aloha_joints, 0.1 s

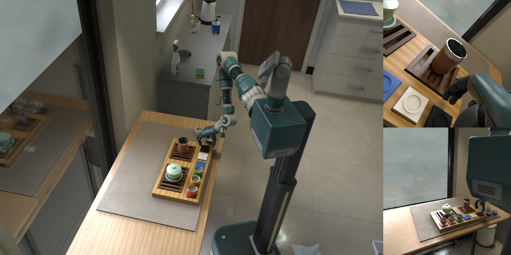R joints -41 97 -40 133 -28 -62 138, 214 -357 108, 1 -1 -100, 90 -44 1, 56, tips 15 11 124, 23 82 125, 7 82 125, -10 40 66, -21 39 60. Torso joints 813. Base. Camera 703 1066 1538, -20 -73 -66, -97 23 4
[-0.724, 1.695, -0.703, 2.328, -0.481, -1.074, 2.412, 0.58, 0.015, 0.011, 0.124, 0.023, 0.082, 0.125, 0.007, 0.082, 0.125, -0.010, 0.040, 0.066, -0.021, 0.039, 0.060, 0.813, 0.000, 0.000, 0.000]

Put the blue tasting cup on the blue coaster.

[-0.771, 1.809, -0.849, 2.196, -0.696, -1.016, 2.739, 0.58, 0.015, 0.011, 0.124, 0.023, 0.082, 0.125, 0.007, 0.082, 0.125, -0.010, 0.040, 0.066, -0.021, 0.039, 0.060, 0.814, 0.000, 0.000, 0.000]
